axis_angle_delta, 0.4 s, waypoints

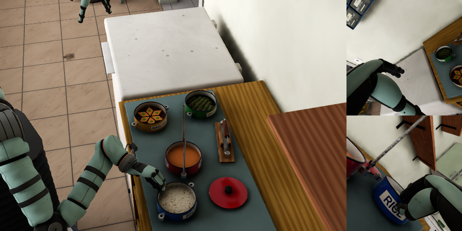R 395 -508 50, 21 -56 -80, 28 -75 60, 0, tips 14 34 102, 18 47 103, 5 48 103. L 459 -68 426, 0 0 -100, -100 0 0, 81, tips 13 10 103, 18 -89 104, 3 -90 105. Base. Camera -45 -1180 1141, 42 58 -69, 81 -59 0

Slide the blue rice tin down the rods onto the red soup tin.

right position: 0.0 0.0 0.4; rotation: -0.91 -0.35 -0.21 0.2; gripper: 0.0; thumb: 0.2 1.6 -0.8; index: 0.0 -0.8 -0.4; middle: 0.0 -0.8 -0.4
left position: 0.0 0.0 0.0; rotation: -0.96 -0.29 0.01 0.1
base: 0.0 0.0 0.0
